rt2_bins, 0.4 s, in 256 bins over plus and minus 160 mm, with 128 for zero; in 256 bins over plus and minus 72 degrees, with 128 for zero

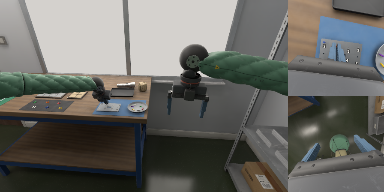R 639 -48 230, 0 0 -100, 0 -100 0, 110. L 969 446 32, 50 2 -87, 4 -100 0, 4. Camera 154 20 552, 87 17 -47, 19 -98 0

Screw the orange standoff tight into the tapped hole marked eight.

0 128 128 128 128 128 128 0 128 129 128 128 128 77 254
